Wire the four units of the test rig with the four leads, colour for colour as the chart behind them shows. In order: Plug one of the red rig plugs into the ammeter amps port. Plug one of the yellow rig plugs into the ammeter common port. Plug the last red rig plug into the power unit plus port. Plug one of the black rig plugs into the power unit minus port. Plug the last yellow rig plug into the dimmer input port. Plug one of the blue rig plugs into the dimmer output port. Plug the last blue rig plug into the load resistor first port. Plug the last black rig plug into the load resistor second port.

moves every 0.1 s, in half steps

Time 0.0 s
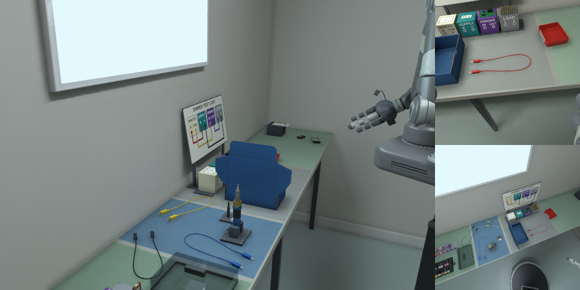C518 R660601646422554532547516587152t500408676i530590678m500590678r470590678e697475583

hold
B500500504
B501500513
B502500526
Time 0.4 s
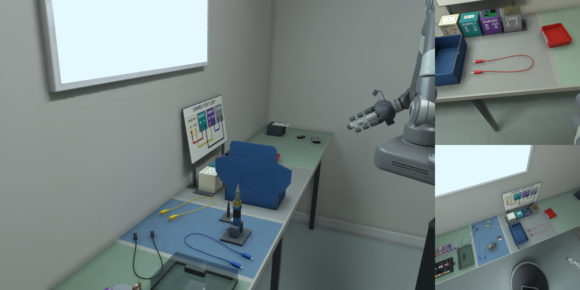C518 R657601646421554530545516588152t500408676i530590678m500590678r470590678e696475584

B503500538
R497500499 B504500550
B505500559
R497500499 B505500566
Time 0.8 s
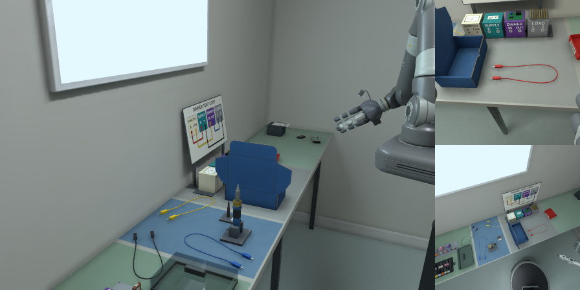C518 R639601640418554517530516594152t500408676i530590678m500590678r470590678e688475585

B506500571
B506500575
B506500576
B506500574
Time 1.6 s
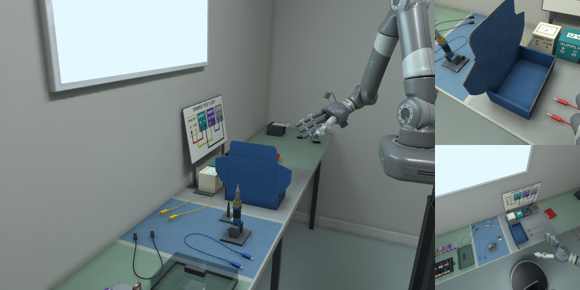C518 R599601612418554482490516598152t500408676i530590678m500590678r470590678e666475581

B503500535
R501500502 B502500523
B501500510
B506500500
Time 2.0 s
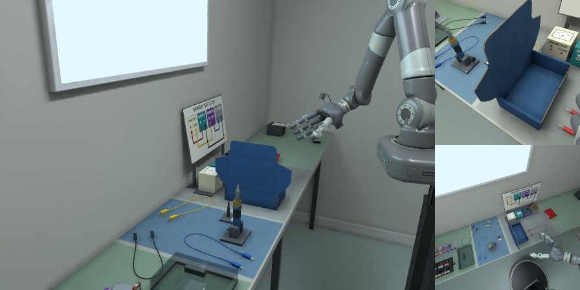C518 R594601606419554478484516597152t500408676i530590678m500590678r470590678e662475579

R501500502 B518500494
B533500490
B546500488
B554499485
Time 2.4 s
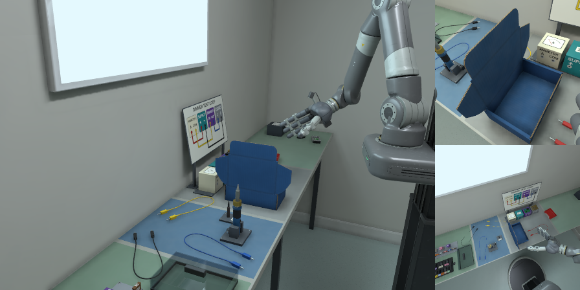C518 R581601614418554480487516598152t500408676i530590678m500590678r470590678e650475584

B558499483
B557499484
B552500486
B544500488
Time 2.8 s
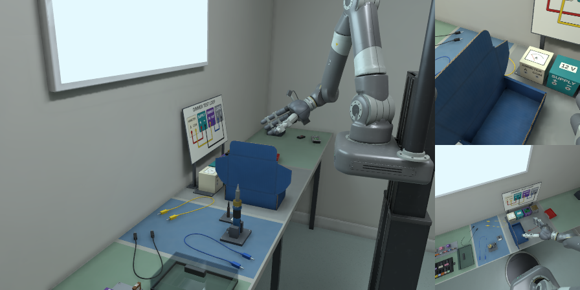C518 R561601625418554484491516598152t500408676i530590678m500590678r470590678e628475592

B532500490
B517500494
hold
hold
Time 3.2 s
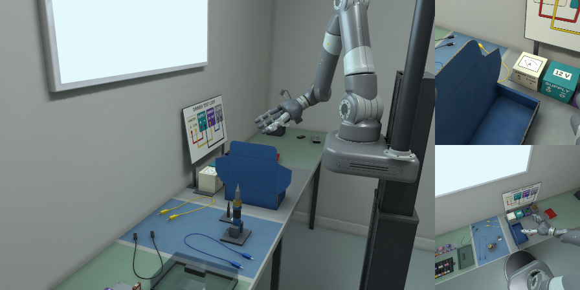C518 R556601628417554485493516598152t500408676i530590678m500590678r470590678e621475595

hold
hold
hold
hold
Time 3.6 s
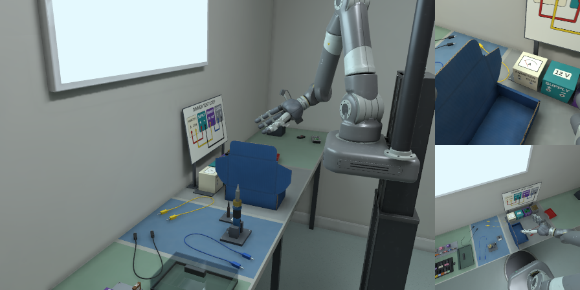C518 R556601628417554485493516598152t500408676i530590678m500590678r470590678e621475595

hold
Ri500506497r500506497
Ri500517492r500517492
Ri500522488r500522488
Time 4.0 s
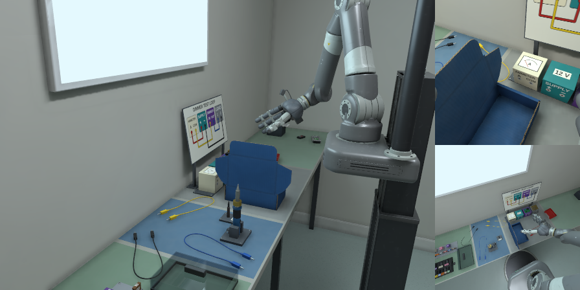C518 R556601628417554485493516598152t500408676i530600674m500590678r470600674e621475595

Ri500523487r500523487
Ri500518488r500518488
Ri500514489r500514489
hold
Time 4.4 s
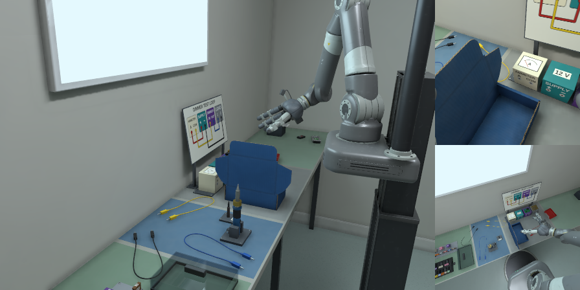C518 R556601628417554485493516598152t500407676i530621660m500590678r470621660e621475595

hold
R497500499508496493500t500504500m500496500
R493502500518490487500t500512500m500488500
R492504498525486483500
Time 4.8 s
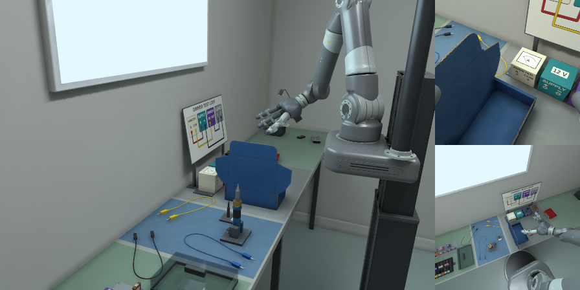C518 R555601628421560486489508599145t500414677i530621661m500582679r470621661e620474591

R490504499526484481500t500510499m500489499
R491506501528482480500t500508499m500490499
R491506501528482480500t500508500m500489500
R493506500526480481500t500507500m500488500
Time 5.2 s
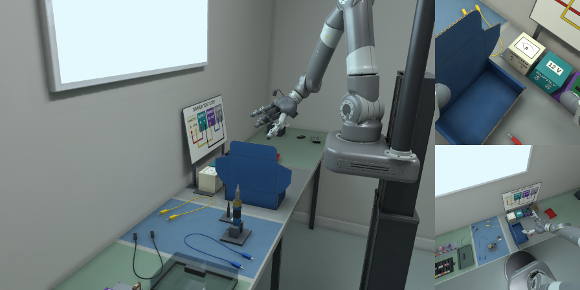C518 R553603628433574490475490596122t500424676i530621661m500569678r470621661e620471583

R493506500526480481500t500507500m500487500
R494508501525480479500t500507500m500488500
R492508502525478479500t500508500m500488500
R493510504526476481500t500508500m500488500
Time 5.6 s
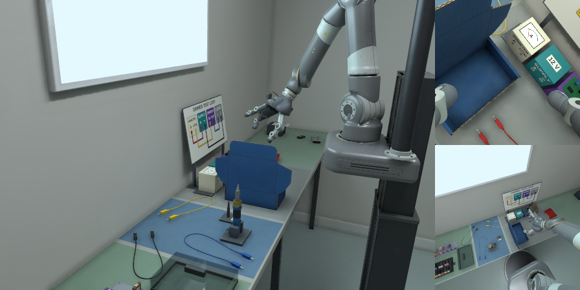C518 R552605628446584495457478588100t500432676i530621661m500555678r470621661e619470578

R495510503524476482500t500509500m500488497
R498510504522476483500t500509500m500488492
R498512504522474483500t500510500m500488487
R499514505522474483500t500510500m500488485
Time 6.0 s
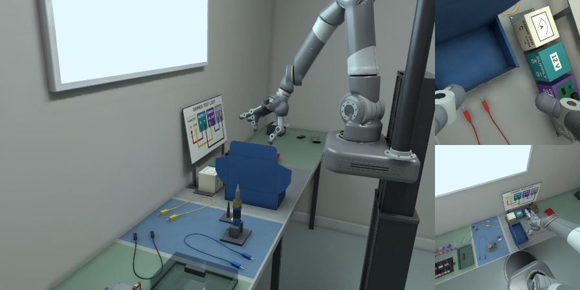C518 R552608629458591501438471573074t500442676i530621661m500539668r470621661e618470576

R500514507522474483500t500510499m500489489
R501516506523474484500t500509498m500490494
R504516507523474484500t500511491m500490498
R505518509522472485500t500512487m500495500
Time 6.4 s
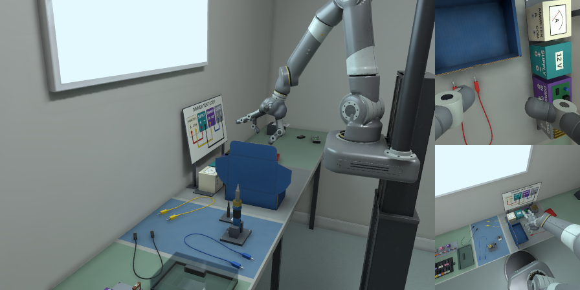C518 R552611631468594509421468552049t500454672i530621661m500526660r470621661e616470576

R506518510522472485500t500513484m500496500
R507520512522472485500t500512488m500498500
R509520511521470488500t500509493
R509522511521470488500t500507498
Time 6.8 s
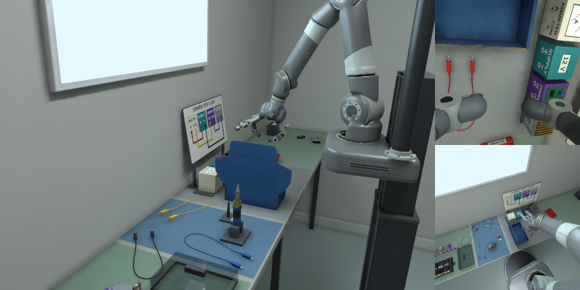C518 R554616634474595518409470528033t500468657i530621661m500524660r470621661e613471578

R511522512520470486500t500505500
R510522510518470487500t500505501
R509524508518470487500t500504500m500497499
R508526507515468487500t500508498i500501499m500490496r500501499
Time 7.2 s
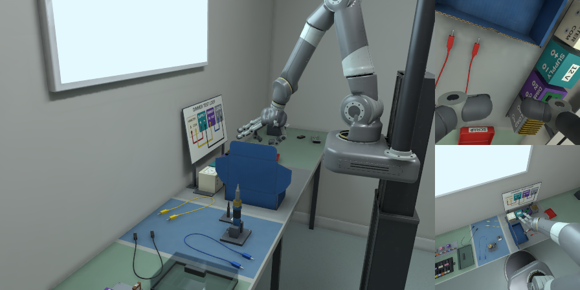C518 R556621636478594525403477501026t500473658i530621661m500523660r470621661e608472579

R507524505514466488500t500501499i500504496m500497499r500504496
R509524504511466487500t500500501i500505496m500503501r500505496
R508524502511466487500i500505496r500505496
R506526499509466488500t500499501i500505496m500504502r500505496
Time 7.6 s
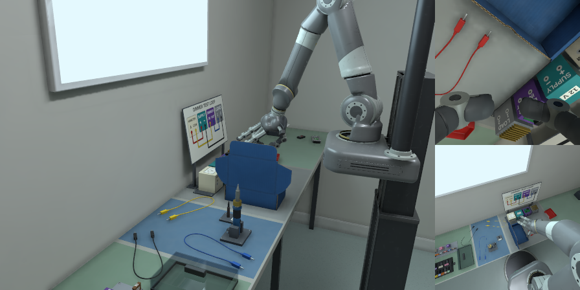C518 R558627637480594528404488474025t500474658i530624658m500523660r470624658e602474581

R506526494506466490500
R508526493503464489500i500501499r500501499
R505526493502462492500
R503526489500462493500
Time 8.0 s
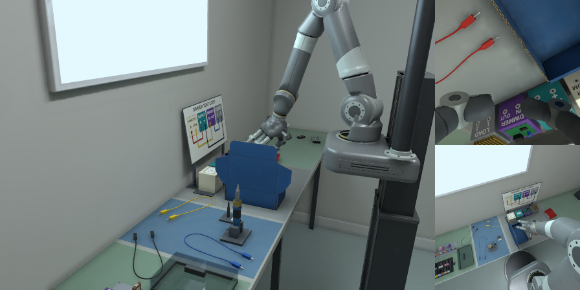C518 R559633635480595525415495448026t500474658i530625657m500523660r470625657e599477586

R504526486499464494500
R503526485495464496500
R501528486495462496500
R504530486496462498500
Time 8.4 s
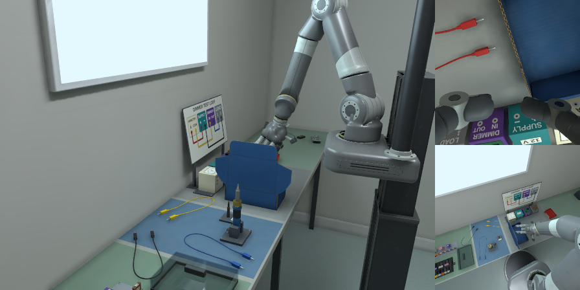C518 R559639632478596516433497426026t500474658i530625657m500523660r470625657e601479596

R502532483496462500500
R502538483496464500500
R503544485497466499500
R502548487498472501500
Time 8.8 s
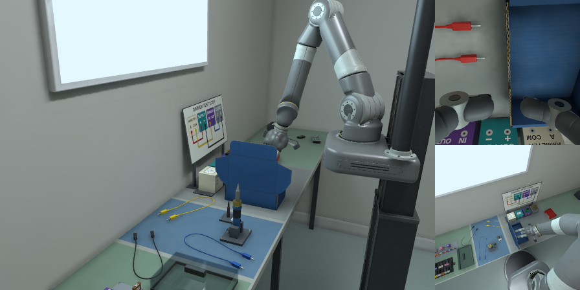C518 R560648628475597508456495410026t500474658i530625657m500523660r470625657e602485608

R500546493498482501500
R501528497500492500500
hold
R502500499500500500500
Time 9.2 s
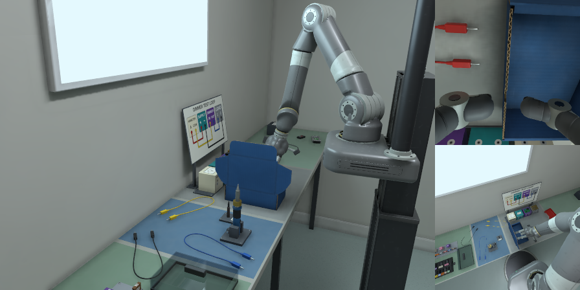C518 R560653628474596506461495408026t500474658i530625657m500523660r470625657e597490612

R502498499
hold
R500504500
R498524501
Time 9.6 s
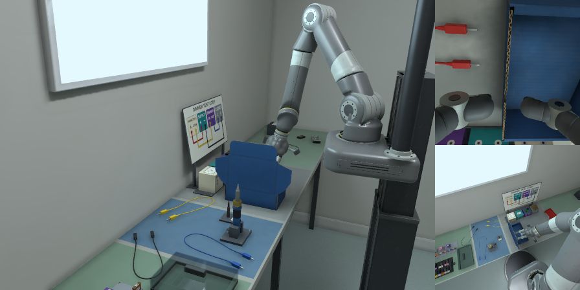C518 R560653628474596506461495408026t500474658i530625657m500523660r470625657e598490612

R498546504
R499554505500498500500
R500550504
R501544497
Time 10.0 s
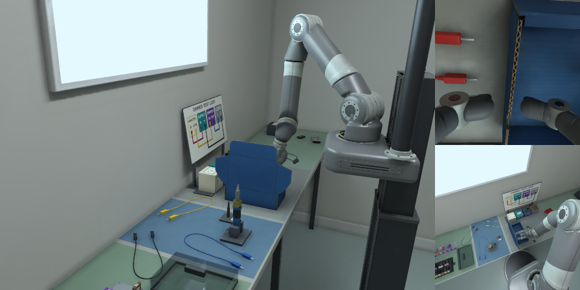C518 R560665628474596505462495408026t500474658i530625657m500523660r470625657e587499617

R499538494
R499522494
R501506497
hold
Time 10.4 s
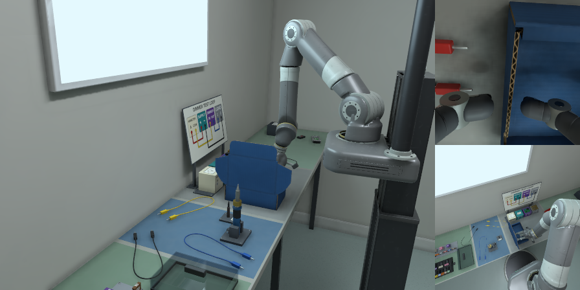C518 R560669627474596505462495408026t500474658i530625657m500523660r470625657e582504618

Rt500504500m500496500
Rt500505500m500495500
Rt500505500m500495500
R500500500t500504500m500495500
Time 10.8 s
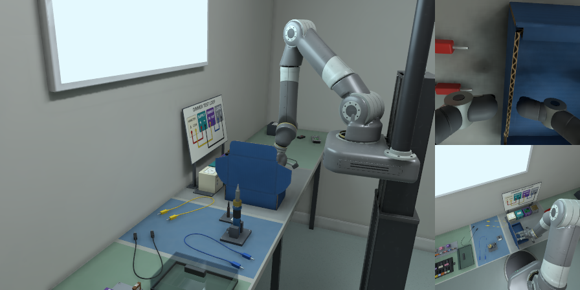C518 R560669627474596505462495408017t500478658i530625657m500519660r470625657e582503618

Rt500503500m500495500
Rt500503500m500495500
Rt500503500m500495500
Rt500504500m500495500
